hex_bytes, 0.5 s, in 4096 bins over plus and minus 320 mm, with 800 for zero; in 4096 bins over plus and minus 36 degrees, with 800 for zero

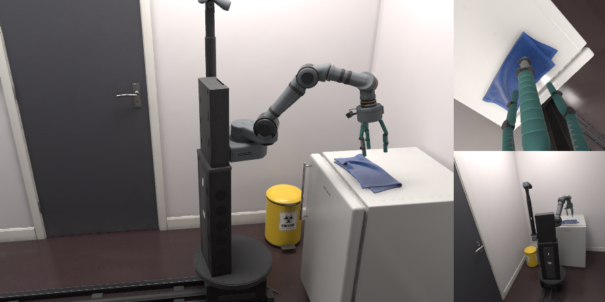R 623 687 1605, 19 98 -8, 1 -9 -100, 87. Base. Camera 1678, 0 39 92, 100 1 0

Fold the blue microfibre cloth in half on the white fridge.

7A288F86993D9003BA5FB800800800
